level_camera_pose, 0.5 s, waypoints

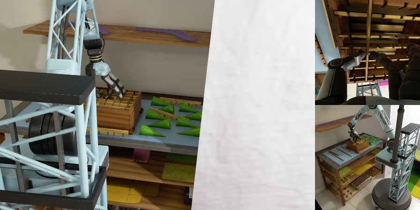R -251 646 1452, 12 99 -1, 98 -12 -15, 13, tips 0 -19 176, 30 107 169, 0 17 177, -30 107 170. Base. Camera 781, 2 43 90, 100 -4 0
R437661613512599499598488485013t500500500i500500500m500500500r500500500 B500500500

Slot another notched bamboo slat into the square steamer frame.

R445654613514599500599486493015t500499500i500517488m500501500r500518488
